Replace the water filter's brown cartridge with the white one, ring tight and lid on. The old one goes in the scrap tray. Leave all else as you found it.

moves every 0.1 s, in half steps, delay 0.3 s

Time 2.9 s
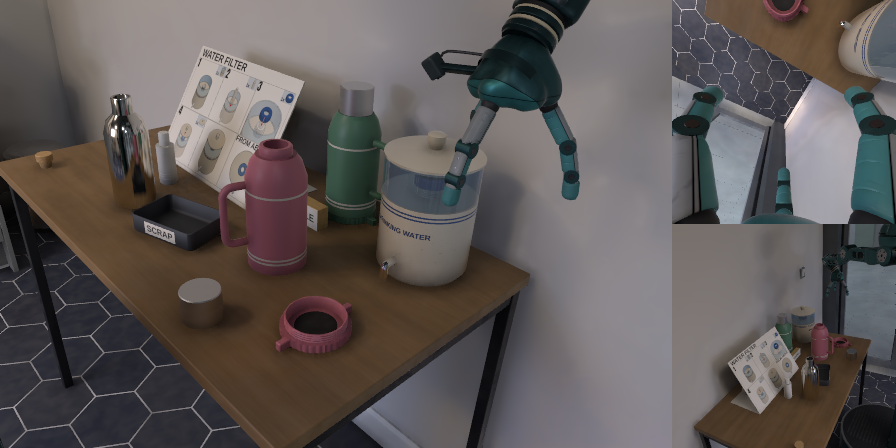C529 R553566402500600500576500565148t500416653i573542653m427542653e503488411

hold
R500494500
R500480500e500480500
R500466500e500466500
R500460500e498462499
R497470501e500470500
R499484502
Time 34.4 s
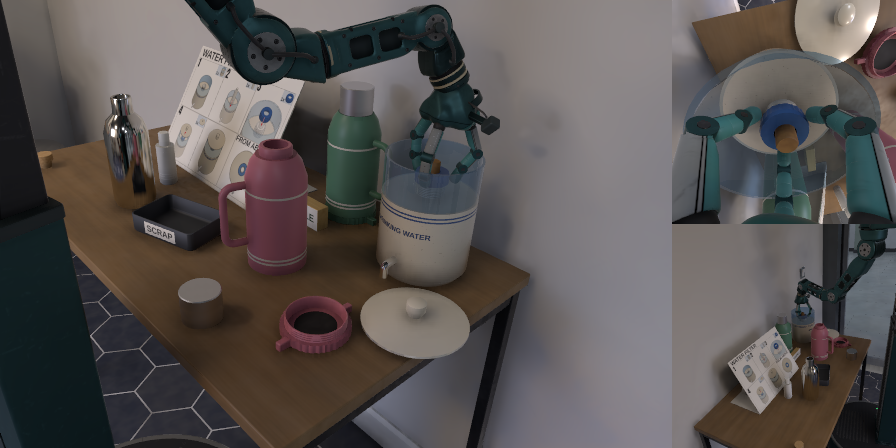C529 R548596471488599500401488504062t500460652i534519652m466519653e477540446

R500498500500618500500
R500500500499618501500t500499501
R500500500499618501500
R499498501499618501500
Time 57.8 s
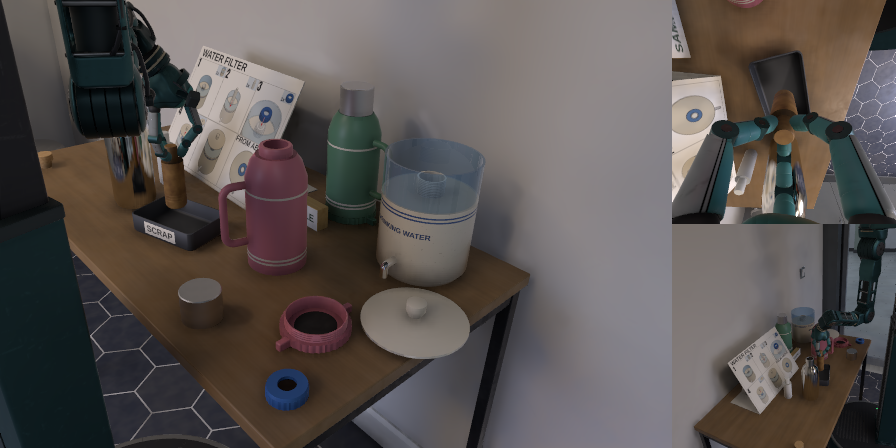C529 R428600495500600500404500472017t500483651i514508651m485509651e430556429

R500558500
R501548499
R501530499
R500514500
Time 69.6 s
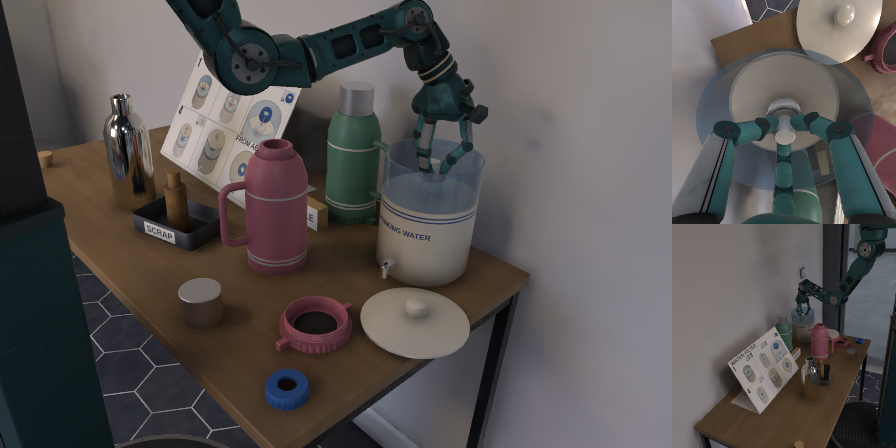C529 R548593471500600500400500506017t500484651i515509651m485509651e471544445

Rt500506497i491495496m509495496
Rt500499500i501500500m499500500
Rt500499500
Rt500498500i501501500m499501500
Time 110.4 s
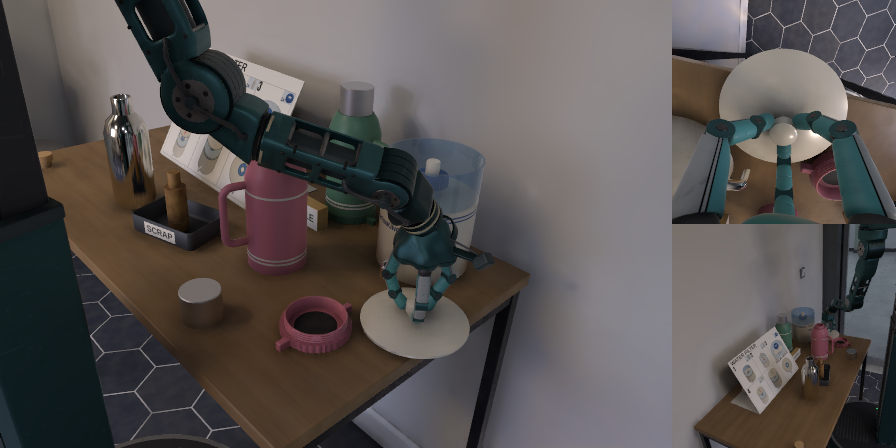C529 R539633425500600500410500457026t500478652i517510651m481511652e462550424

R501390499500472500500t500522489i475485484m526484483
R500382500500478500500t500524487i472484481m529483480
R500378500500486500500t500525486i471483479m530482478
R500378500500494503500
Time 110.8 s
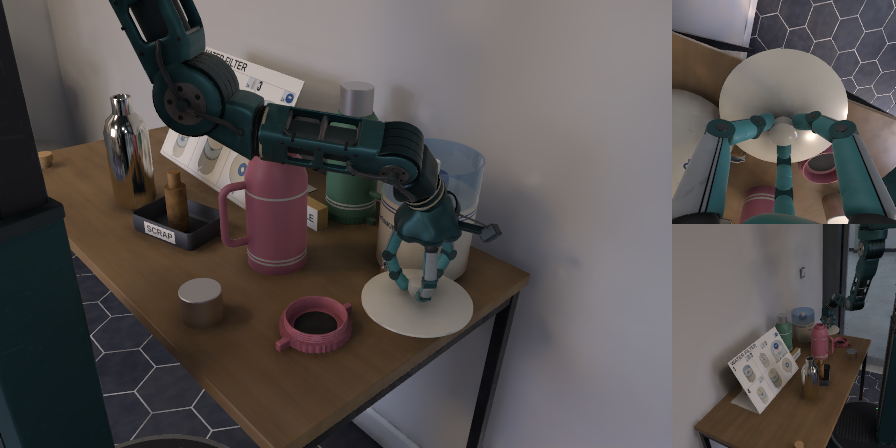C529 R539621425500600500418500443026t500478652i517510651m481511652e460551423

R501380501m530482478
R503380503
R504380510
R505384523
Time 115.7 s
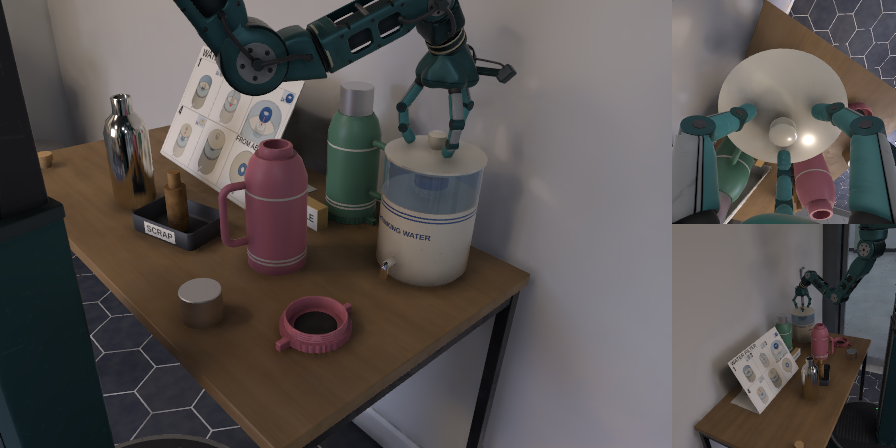C529 R548580471500600500425500434074t500455653i539523652m460523652e475542441

R493418498500486500500
R482412493500484500500
R469422488500484500500
R469446488500488500500
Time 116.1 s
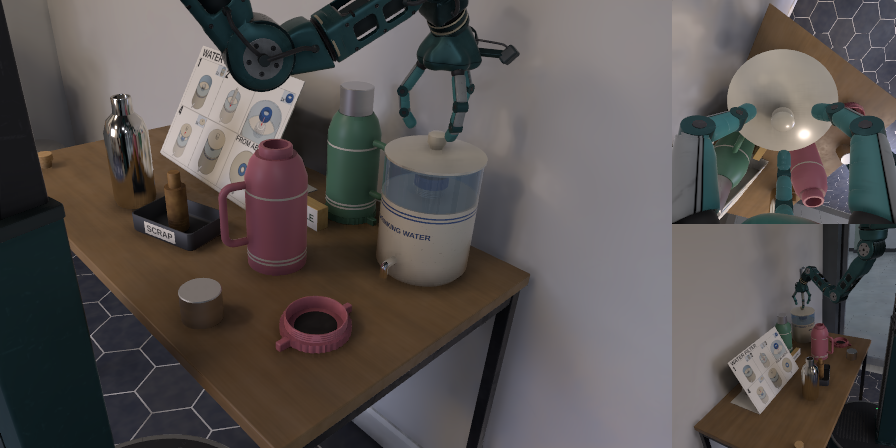C529 R548571471500600500428500430074t500455653i539523652m460523652e477541441

R476468493500492503500
R486484494500496503500
hold
hold
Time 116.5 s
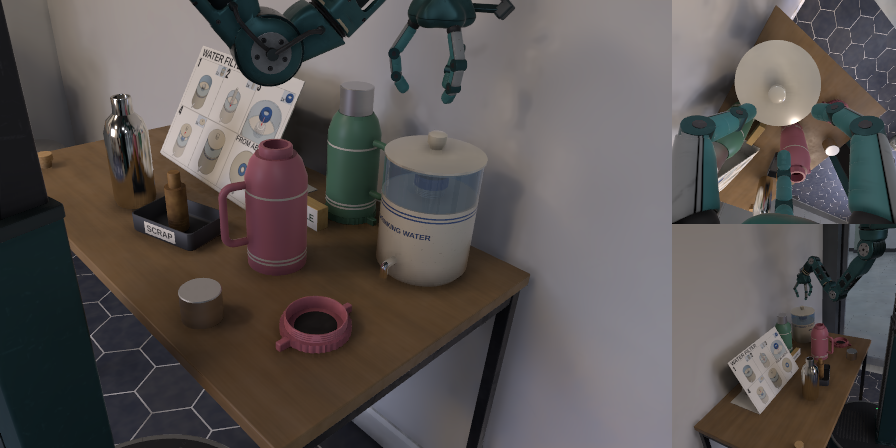C529 R542557469501600500436501423074t500455653i539523652m460523652e480539441

R499500501
hold
hold
R500500500
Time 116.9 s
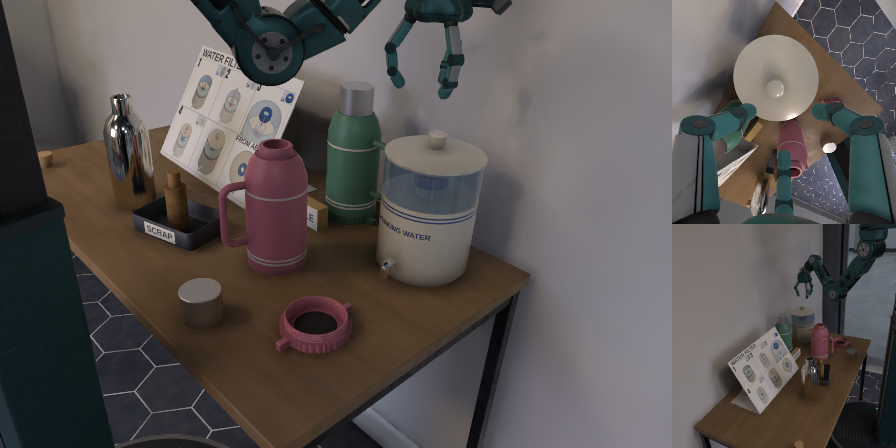C529 R541556468500600500437500423074t500455653i539523652m460523652e480539441

hold
hold
hold
hold
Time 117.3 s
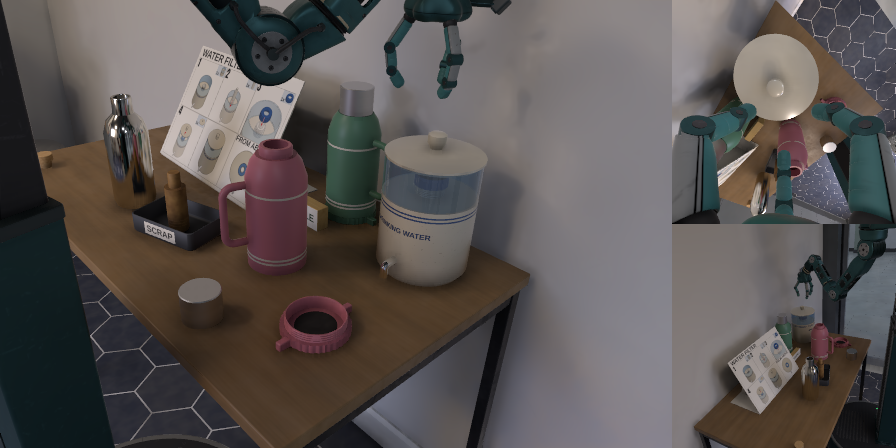C529 R541556468500600500437500423074t500455653i539523652m460523652e480539441

hold
hold
hold
hold
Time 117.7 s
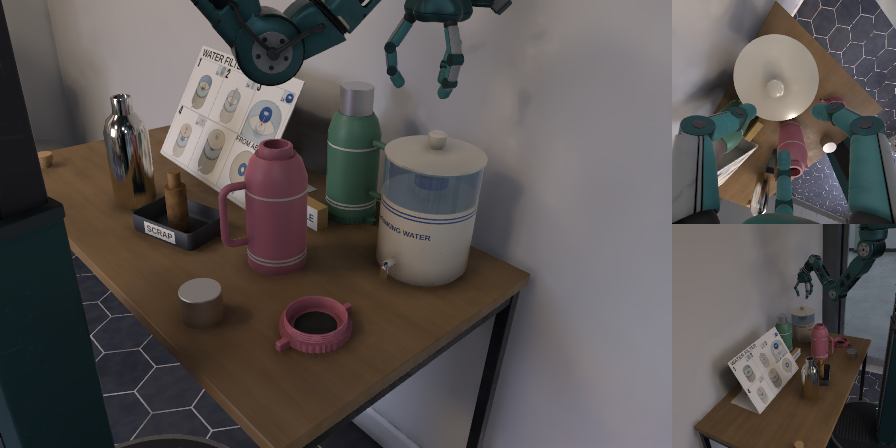C529 R541556468500600500437500423074t500455653i539523652m460523652e480539441

done
